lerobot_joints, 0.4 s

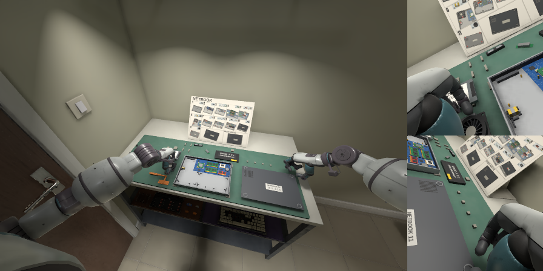R joints 66 60 -74 85 100 -43 -36, 692 -347 51, -5 6 -100, 66 75 1, 10, tips 24 37 133, 26 80 135, 9 54 93. L joints 21 51 -27 112 28 -62 46, 608 319 28, 1 -9 -100, -99 -10 0, 28, tips 24 -25 135, 24 -92 137, 9 -56 79. Torso joints 553. Base. Head 13 41. Camera 132 19 721, 74 17 -65, 22 -98 0
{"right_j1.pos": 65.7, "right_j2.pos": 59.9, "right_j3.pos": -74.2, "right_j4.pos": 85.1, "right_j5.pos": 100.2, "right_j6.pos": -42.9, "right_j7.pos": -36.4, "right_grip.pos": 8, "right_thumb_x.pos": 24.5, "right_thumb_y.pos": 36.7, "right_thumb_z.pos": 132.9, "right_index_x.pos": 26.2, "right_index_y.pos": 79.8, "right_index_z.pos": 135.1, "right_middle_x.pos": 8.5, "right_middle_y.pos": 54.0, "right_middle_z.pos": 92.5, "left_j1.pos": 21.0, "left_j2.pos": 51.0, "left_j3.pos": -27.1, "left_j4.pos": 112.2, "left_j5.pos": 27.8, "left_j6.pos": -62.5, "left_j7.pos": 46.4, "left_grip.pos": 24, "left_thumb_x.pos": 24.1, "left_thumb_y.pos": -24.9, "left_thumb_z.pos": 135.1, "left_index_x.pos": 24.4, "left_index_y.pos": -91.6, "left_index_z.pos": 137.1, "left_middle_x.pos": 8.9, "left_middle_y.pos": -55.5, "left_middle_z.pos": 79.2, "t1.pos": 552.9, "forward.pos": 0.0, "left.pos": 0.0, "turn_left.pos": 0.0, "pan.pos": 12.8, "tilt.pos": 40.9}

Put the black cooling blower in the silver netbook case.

{"right_j1.pos": 65.7, "right_j2.pos": 59.9, "right_j3.pos": -74.1, "right_j4.pos": 85.1, "right_j5.pos": 100.2, "right_j6.pos": -42.9, "right_j7.pos": -36.4, "right_grip.pos": 8, "right_thumb_x.pos": 24.4, "right_thumb_y.pos": 36.9, "right_thumb_z.pos": 132.9, "right_index_x.pos": 26.5, "right_index_y.pos": 79.8, "right_index_z.pos": 135.1, "right_middle_x.pos": 8.5, "right_middle_y.pos": 53.9, "right_middle_z.pos": 92.0, "left_j1.pos": 22.2, "left_j2.pos": 51.2, "left_j3.pos": -26.9, "left_j4.pos": 113.5, "left_j5.pos": 28.6, "left_j6.pos": -64.6, "left_j7.pos": 46.5, "left_grip.pos": 11, "left_thumb_x.pos": 24.2, "left_thumb_y.pos": -31.3, "left_thumb_z.pos": 133.2, "left_index_x.pos": 25.4, "left_index_y.pos": -84.6, "left_index_z.pos": 135.1, "left_middle_x.pos": 8.9, "left_middle_y.pos": -55.6, "left_middle_z.pos": 79.5, "t1.pos": 552.9, "forward.pos": 0.0, "left.pos": -0.1, "turn_left.pos": 0.0, "pan.pos": 12.8, "tilt.pos": 40.9}
